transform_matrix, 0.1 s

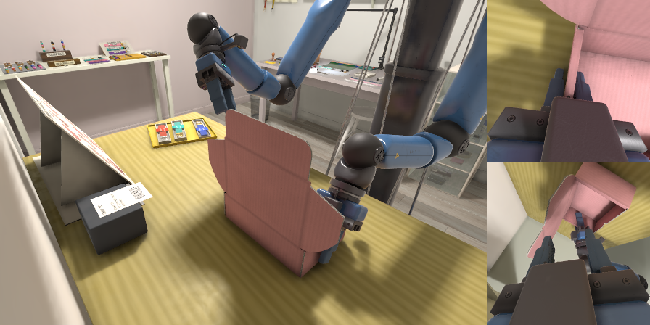R 579 -174 246, 25 67 -70, -79 -27 -54, 50. L 591 122 27, 57 6 -82, -4 -99 -10, 18. Base. Camera 972 284 467, -60 -61 -51, -72 70 2
right matrix: 0.554 -0.794 0.249 0.579 -0.692 -0.273 0.668 -0.174 -0.463 -0.543 -0.701 0.246; gripper: 0.050
left matrix: 0.824 -0.038 0.565 0.591 -0.086 -0.995 0.059 0.122 0.560 -0.097 -0.823 0.027; gripper: 0.018
base: 0.000 0.000 0.000

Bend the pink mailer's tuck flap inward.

right matrix: 0.273 -0.955 0.119 0.615 -0.541 -0.050 0.839 -0.174 -0.795 -0.293 -0.531 0.279
left matrix: 0.812 -0.027 0.583 0.592 -0.082 -0.994 0.069 0.121 0.578 -0.104 -0.810 0.015
